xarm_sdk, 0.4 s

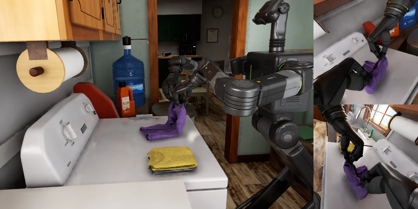R 446 -123 1060, -11 22 -97, 67 73 9, 0, tips 15 43 125, 22 53 126, 2 50 126, -12 47 122, -27 49 109. L 421 -21 1061, 1 -24 -97, -93 34 -9, 0, tips 15 -40 125, 22 -53 126, 4 -56 124, -12 -48 120, -28 -50 109. Base. Camera 593 1048 1353, -4 -96 -26, -100 5 -2
right.set_servo_cartesian([446.5, -123.4, 1059.7, 174.6, -13.3, 138.7])
right.set_gripper_position(0)
right.move_thumb(15.1, 42.8, 124.5)
right.move_index(22.4, 53.2, 126.3)
right.move_middle(1.6, 49.6, 125.6)
right.move_ring(-12.4, 47.0, 121.8)
right.move_little(-27.3, 49.1, 109.5)
left.set_servo_cartesian([421.0, -21.2, 1060.7, -174.5, -13.0, -111.4])
left.set_gripper_position(0)
left.move_thumb(15.4, -39.8, 124.7)
left.move_index(22.0, -52.7, 126.4)
left.move_middle(3.9, -56.5, 123.7)
left.move_ring(-12.3, -48.1, 119.7)
left.move_little(-28.1, -50.0, 109.0)
base.move(0.0, 0.0, 0.0)

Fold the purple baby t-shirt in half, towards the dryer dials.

right.set_servo_cartesian([486.1, -113.8, 1052.5, 179.5, -16.7, 137.9])
right.move_thumb(20.0, 79.4, 103.7)
right.move_index(18.7, 30.7, 115.3)
right.move_middle(5.4, 38.6, 119.5)
right.move_ring(-12.5, 47.1, 121.9)
right.move_little(-27.9, 49.5, 109.4)
left.set_servo_cartesian([459.6, -11.1, 1053.9, -179.4, -16.8, -109.8])
left.move_thumb(19.5, -77.3, 104.6)
left.move_index(18.2, -27.6, 114.3)
left.move_middle(4.2, -50.9, 121.2)
left.move_ring(-11.8, -47.4, 119.7)
left.move_little(-28.0, -49.9, 109.0)
